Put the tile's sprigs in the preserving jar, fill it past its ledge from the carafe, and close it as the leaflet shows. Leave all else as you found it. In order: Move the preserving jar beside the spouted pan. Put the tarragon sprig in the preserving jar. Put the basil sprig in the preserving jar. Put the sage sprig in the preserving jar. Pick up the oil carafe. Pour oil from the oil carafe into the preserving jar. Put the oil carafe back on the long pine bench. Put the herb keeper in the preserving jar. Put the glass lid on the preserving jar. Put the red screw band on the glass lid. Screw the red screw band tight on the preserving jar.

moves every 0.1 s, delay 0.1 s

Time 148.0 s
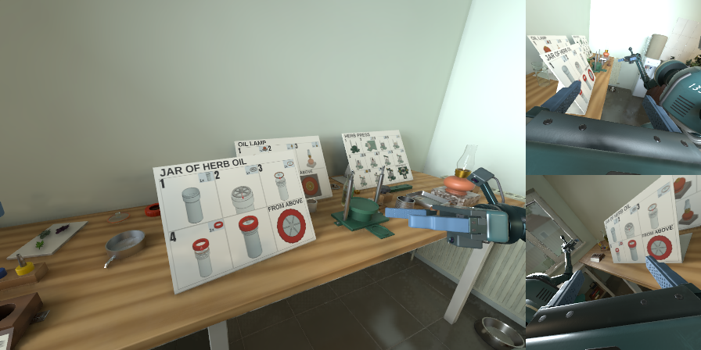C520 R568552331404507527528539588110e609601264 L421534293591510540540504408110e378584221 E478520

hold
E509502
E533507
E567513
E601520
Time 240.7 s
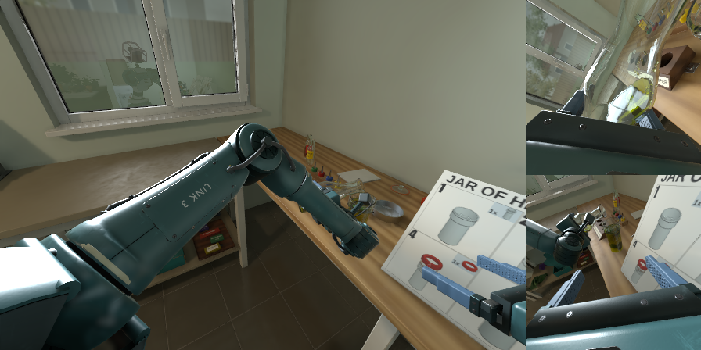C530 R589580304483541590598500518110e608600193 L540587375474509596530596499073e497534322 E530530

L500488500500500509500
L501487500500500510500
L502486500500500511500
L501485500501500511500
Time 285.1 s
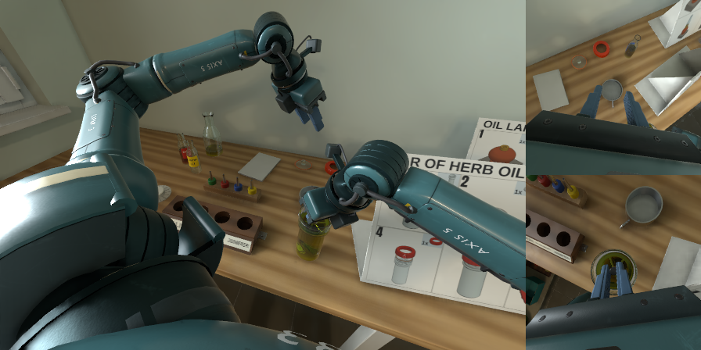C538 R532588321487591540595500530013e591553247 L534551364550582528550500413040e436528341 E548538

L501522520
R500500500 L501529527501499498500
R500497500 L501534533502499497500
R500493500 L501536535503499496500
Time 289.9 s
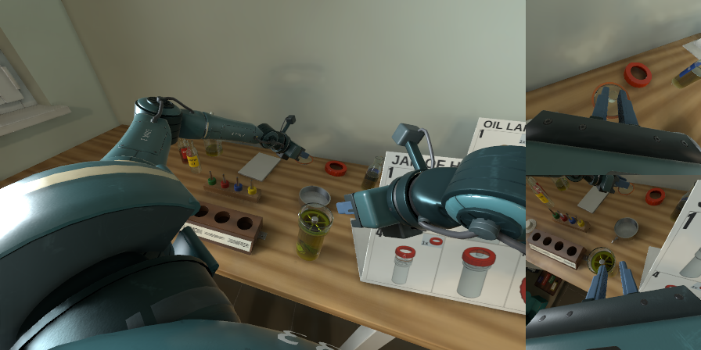C538 R544569313484575564597499525023e606552232 L544601410570557543552500415017e448542347 E548538

R517494490512503503540 L498479448500517500500
R511496493508502502540 L497479448499518499500
R505498497504501501540 L492478450499517499500
R502499499501500500540 L487478452500516500500
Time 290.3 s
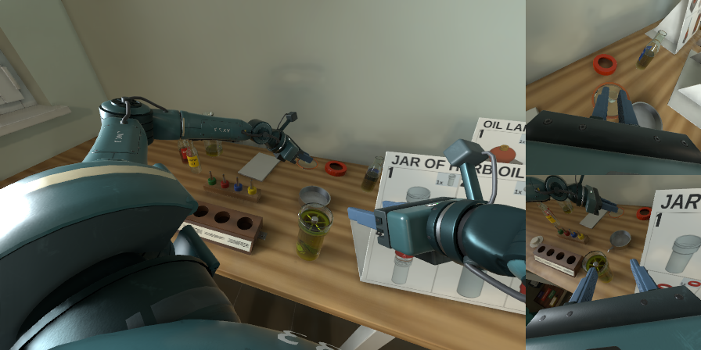C538 R551567308484561578598500520064e612559219 L542591387579557523528500404017e435541343 E548538

R500500500500500500532 L484476454500515500500
L482476455499515500500
L481475455499515500500
L480476456500514500500
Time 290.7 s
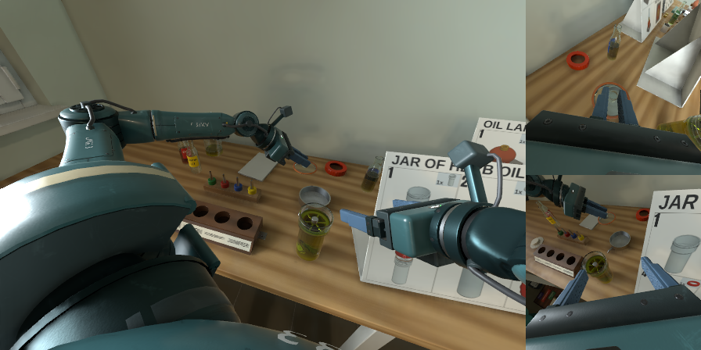C538 R551566308484561578598500520100e612559218 L535582368581558506507500400017e423541336 E548538

L481477455500514499500
L482479455499515499500
L484484453499516500500
Re500499500 L487491451500517500500e488506487
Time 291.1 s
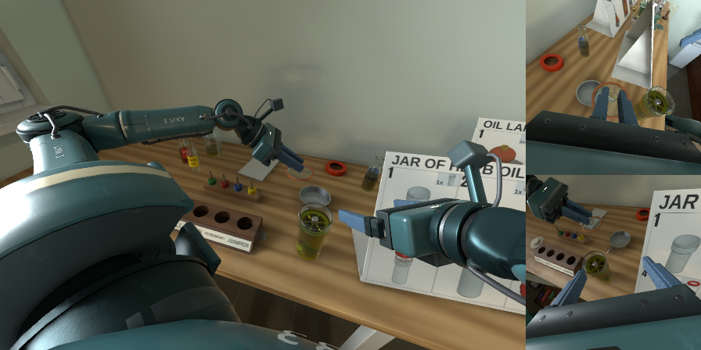C538 R551567308484561578598500520100e612559218 L527572349581557489486500401017e414542328 E548538

L491498450500517500500
L494503452499516500500
L495504463499513500500
L497502476500509500500
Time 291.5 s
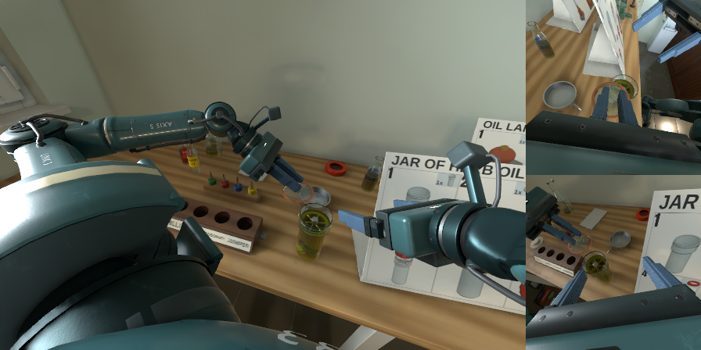C538 R551567308484561578598500520100e612559218 L523572329576558471464500407017e410544323 E548538

L498501488
hold
hold
hold
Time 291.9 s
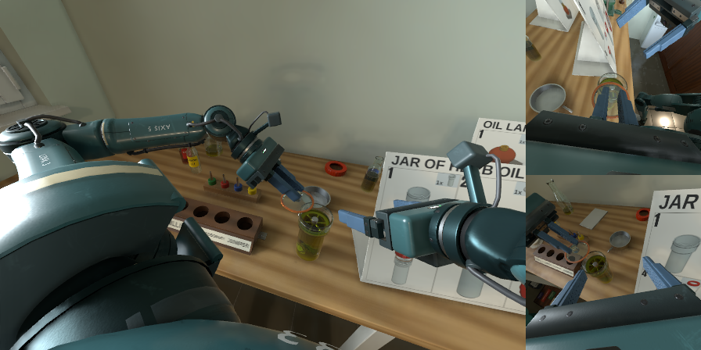C538 R551567308484561578598500520100e612559218 L522573324575558467459500409017e409544323 E548538

hold
L504500499
L508501496
L515502493
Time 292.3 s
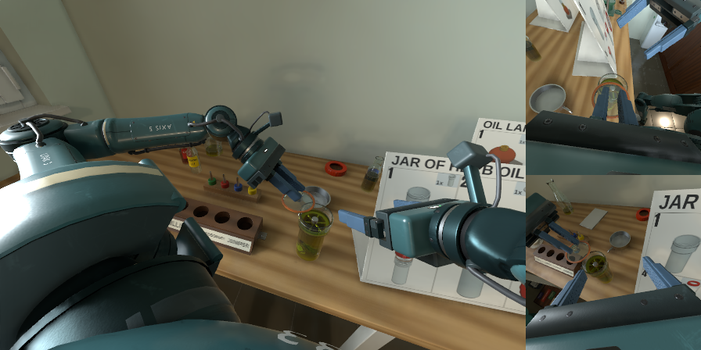C538 R551567308484561578598500520100e612559218 L523573324575558467459500409017e409544323 E548538

L519502491
L520503490
L517505491
L510507495
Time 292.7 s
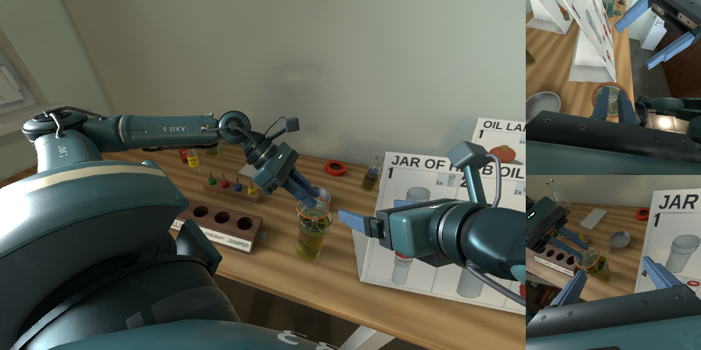C538 R551567308484561578598500520100e612559218 L530574321575558467459500409017e415542329 E548538

L505508498
L501509499
L500509500
L500507500
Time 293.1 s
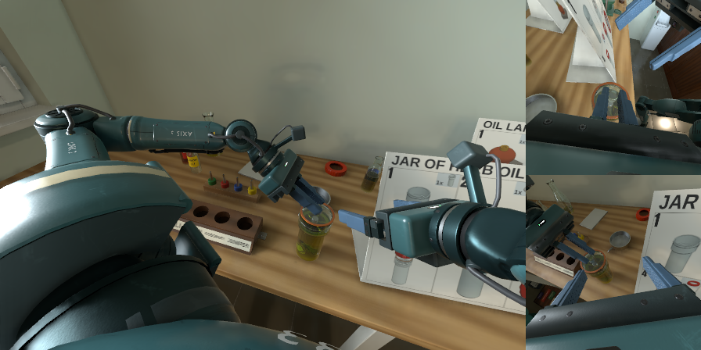C538 R551567308484561578598500520100e612559218 L533578319575558467459500409017e417542331 E548538

L500504500
L500502500
hold
hold
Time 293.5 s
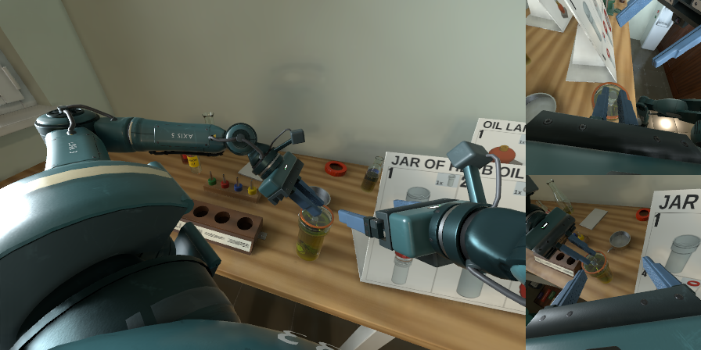C538 R551567308484561578598500520100e612559218 L533579319575557467459500409017e417542331 E548538

L500502500500500500519
hold
hold
hold
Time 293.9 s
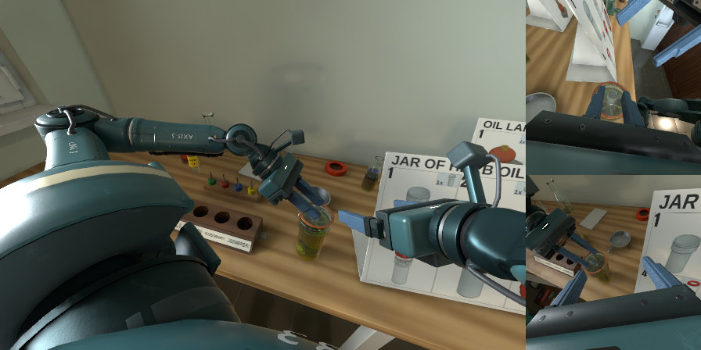C538 R551567308484561578598500520100e612559218 L533579319575557467459500409035e417542331 E548538

hold
hold
L498498501
L495493502
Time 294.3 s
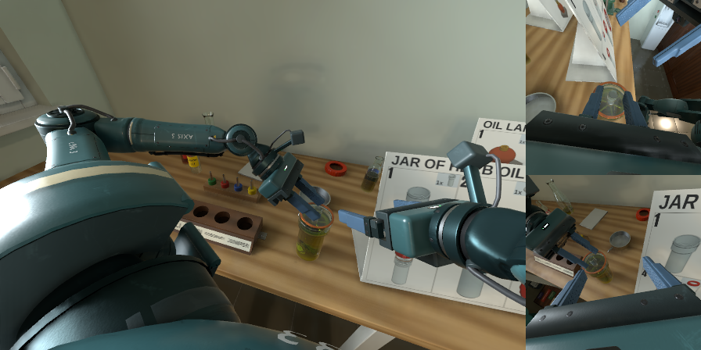C538 R551567308484561578598500520100e612559218 L533579319575557467459500409036e417542331 E548538

L492485506
L490477510500499500500
L494477520500495501540
L502482533500490501540
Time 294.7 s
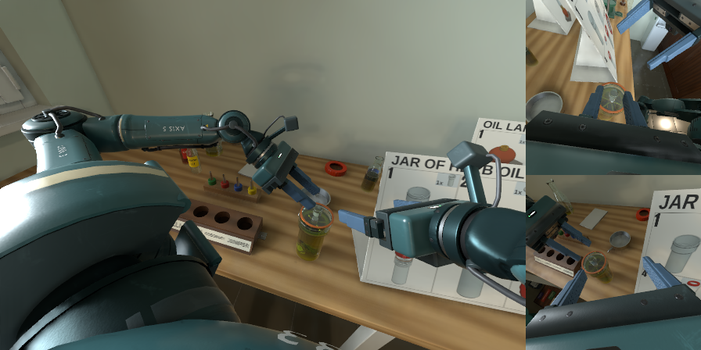C538 R551567308484561578598500520100e612559218 L530572323575557468461500408036e415542329 E548538

L510489544500486501540
L516493551500484501540
L520498553500482502540
L522503552500481502540
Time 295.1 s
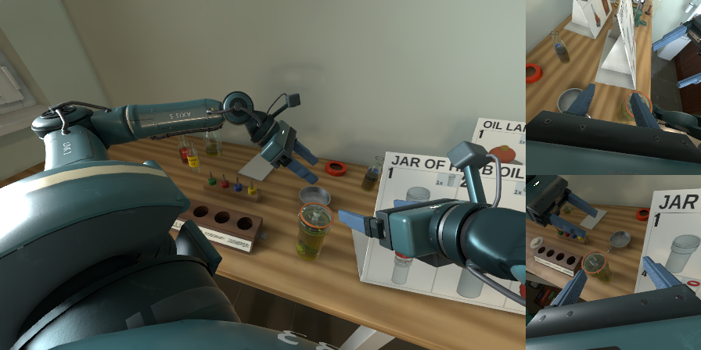C538 R551567308484561578598500520100e612559218 L534568342579559484480500402068e417541331 E548538

L524511548500480503500
L525517545500481505500e529494518
Re499502501 L526520543500481506500e533492520
L526521543500480506500
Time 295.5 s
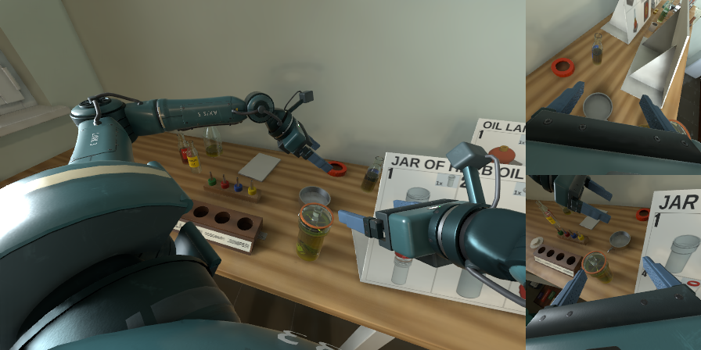C538 R551567308484561578598500520100e612560218 L545573361577563505507498400103e428540339 E548538

L526522542500480505500
L526523541500481505500
L524524539499481506500
L522525537498481507500
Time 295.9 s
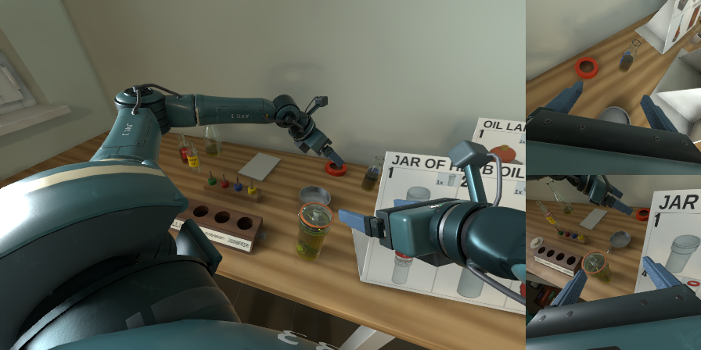C538 R551566308484561578598500520100e612559218 L556581379568569524535499406103e444537346 E548538

L520526535497481507500
L519527533496481507500
L519526532496481506500e549502503
L518525531496482506500e551504500
